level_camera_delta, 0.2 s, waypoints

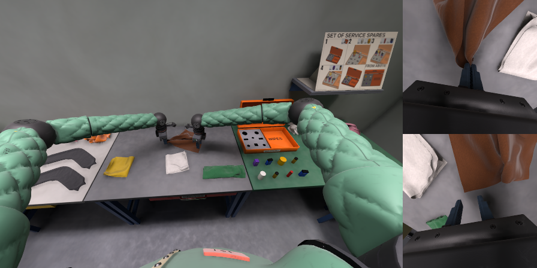R -15 706 610, 1 100 0, 30 0 96, 35. L -260 728 655, 0 100 0, 25 0 -97, 3. Base. Head -5 44. Camera 1580, 0 70 71, 100 0 0

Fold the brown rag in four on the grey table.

R483511494500501500500 L500500500500500500498 B500500500 E499500
